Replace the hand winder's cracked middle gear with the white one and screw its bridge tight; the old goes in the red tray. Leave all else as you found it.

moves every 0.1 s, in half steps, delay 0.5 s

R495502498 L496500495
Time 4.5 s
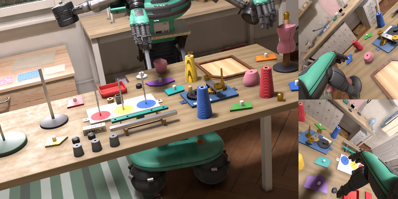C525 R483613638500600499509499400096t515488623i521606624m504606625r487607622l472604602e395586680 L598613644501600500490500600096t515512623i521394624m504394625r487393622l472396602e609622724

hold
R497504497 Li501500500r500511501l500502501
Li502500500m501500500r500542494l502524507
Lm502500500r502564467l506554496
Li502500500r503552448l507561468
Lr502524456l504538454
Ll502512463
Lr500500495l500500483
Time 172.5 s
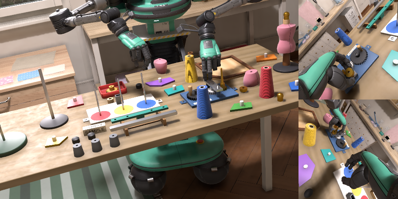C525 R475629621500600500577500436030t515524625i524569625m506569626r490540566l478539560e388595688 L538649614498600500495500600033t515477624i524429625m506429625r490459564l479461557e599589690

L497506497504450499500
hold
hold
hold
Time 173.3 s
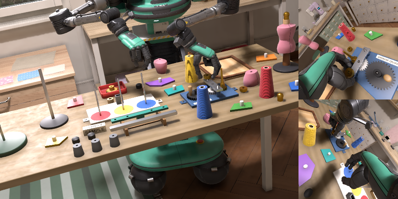C525 R475629621500600500577500436030t515524625i524569625m506569626r490540566l478539560e388595688 L538649613499600500403499522033t515477624i524429625m506429625r490460566l478461560e570595676

L496506495500506500500t500492498i499503499m500505498r500500499l501500499
L496504495500516500500t501485496i499506499m500508497r500500497l501500497
L498504494500554500500t502479493i499509497m500511495e582484525
L498504494500592500500r500500497l501500497
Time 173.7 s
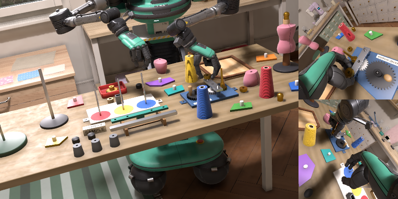C525 R475629621500600500577500436030t515524625i524569625m506569626r490540566l478539560e388595688 L538649613499600500403499523027t515474624i524432625m506432626r490460566l478461560e570595676

L499504496500610500500t502478492i499510497m500513495r500500497l501499497
L499502496498616501500t502476491i498511497m500514495e624478565
L499502496498616501500t501479493i498509498m500512496r500500497l500500498
L497502497498614501500t501476491i498510497m500513495r500500497l500500498e601480574
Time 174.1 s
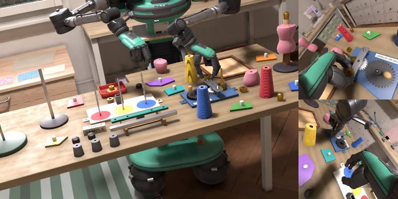C525 R475629621500600500577500436030t515524625i524569625m506569626r490540566l478539560e388595688 L538649614499600500405499530023t515471624i523433625m506433625r490460565l479461559e572595676

L497502497498606501500t501473489i498512496m500514494l500500498
L497502497499596503500t501474490r500499498l500499498e562478552
L498502494499588503500t501477492i499511497m500514495
L498502494499582503500t501478492i499510497m500513495r500499498l500499499
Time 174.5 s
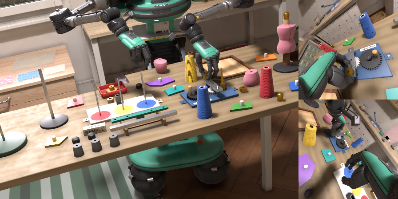C525 R475629621500600500577500436030t515524625i524569625m506569626r490540566l478539560e388595688 L538649614500600500451499587021t516470624i524435624m506434625r490460561l479460555e590591683

L498502494498580501500t500478492r499499499l500499499
L496502495498580501500t500480493i498508498m500511496r499499499
L496502495498582501500t500482494i499507498m500510496r499499499l500499499
L497500492500586500500t500483495i499506499r500498499e483542494
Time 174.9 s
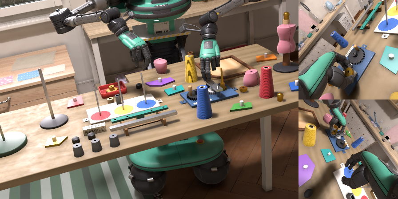C525 R475629621500600500577500436030t515524625i524569625m506569626r490540566l478539560e388595688 L538649614500600501527499596020t516470624i523435625m506434625r490460558l479460553e602587692

L497502492500596500500t499484495m500509497
L497502492500608500500i499505498
L497504492498608501500t498486496i499505498m499508497
L496504489498600501500
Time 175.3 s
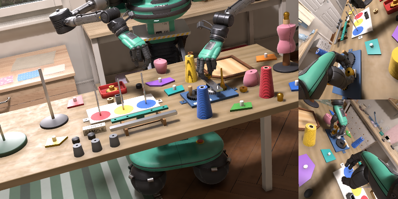C525 R475629621500600500577500436030t515524625i524569625m506569626r490540566l478539560e388595688 L539650614500600500581500558021t516471624i524435625m506434625r490458556l478459551e601590691

L495504487500584500500t498483495i498507498m500509496e403476461
L495504487501548497500t498478492i498511497m500512495e446478481
L495504487501518497500t498476491i498512497m500513495
hold
